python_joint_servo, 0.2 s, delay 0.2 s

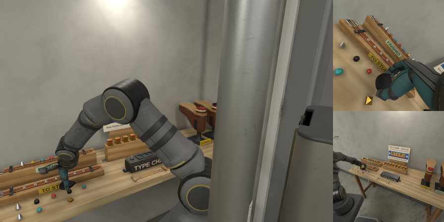R joints -30 36 -20 99 -31 18 63, 578 83 57, 1 0 -100, 95 -32 1, 45, tips 13 10 104, 18 66 105, 3 68 105. Torso joints 494. Base. Camera -130 389 527, 58 -77 -26, -79 -61 2
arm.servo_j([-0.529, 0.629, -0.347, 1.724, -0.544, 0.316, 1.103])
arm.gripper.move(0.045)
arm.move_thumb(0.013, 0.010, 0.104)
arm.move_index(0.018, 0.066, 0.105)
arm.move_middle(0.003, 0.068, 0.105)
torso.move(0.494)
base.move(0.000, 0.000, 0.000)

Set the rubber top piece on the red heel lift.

arm.servo_j([-0.078, 0.315, -0.093, 1.935, -0.409, 0.273, 0.584])
arm.gripper.move(0.030)
arm.move_thumb(0.014, 0.030, 0.101)
arm.move_index(0.017, 0.055, 0.103)
arm.move_middle(0.004, 0.059, 0.104)
